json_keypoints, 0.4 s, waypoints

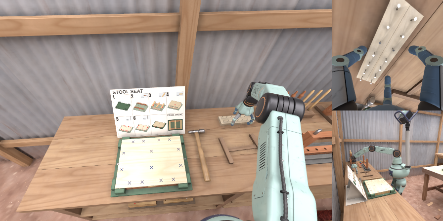R 592 -320 820, 0 0 -100, -100 1 0, 104, tips 0 -60 147, 52 30 147, -52 30 147. Base. Head -5 48. Camera 48 203 1563, 67 -6 -74, -9 -100 0
{"arm": {"points": [592.0, -319.9, 940.1, 654.1, -320.6, 820.0, 529.7, -319.0, 820.1], "thumb": [0.0, -60.0, 147.0], "index": [52.5, 30.4, 146.6], "middle": [-51.9, 30.0, 146.6]}, "base": [0.0, 0.0, 0.000], "head": [-0.086, 0.839]}

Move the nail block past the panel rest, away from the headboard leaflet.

{"arm": {"points": [592.1, -319.3, 917.0, 654.5, -320.0, 797.0, 529.8, -318.5, 796.9], "thumb": [0.0, -60.1, 147.0], "index": [52.0, 30.1, 147.0], "middle": [-52.1, 30.2, 146.6]}, "base": [-0.2, 0.0, 0.000]}
